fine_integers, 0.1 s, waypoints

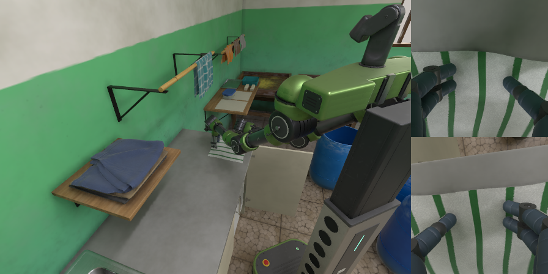R 621 110 937, 1 0 -100, -74 67 0, 59, tips 0 -39 145, 12 37 146, -12 37 146. L 748 248 938, -1 -1 -100, 74 -67 0, 59, tips 0 39 146, 12 -37 147, -12 -37 147. Base. Camera -416 706 1838, 79 -26 -56, -34 -94 -5
62093,11031,93747,-12769,28638,-6,5873,0,-3851,14524,1151,3735,14624,-1151,3728,14642,74761,24838,93765,28678,12709,-148,5902,0,3897,14556,1152,-3718,14661,-1151,-3711,14678,0,0,0

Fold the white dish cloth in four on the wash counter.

61905,11099,92347,-12782,28676,-29,5904,0,-3802,14527,1152,3681,14628,-1152,3763,14645,74761,24838,92365,28699,12734,-9,5931,0,3845,14558,1152,-3584,14667,-1152,-3670,14683,1,7,-2
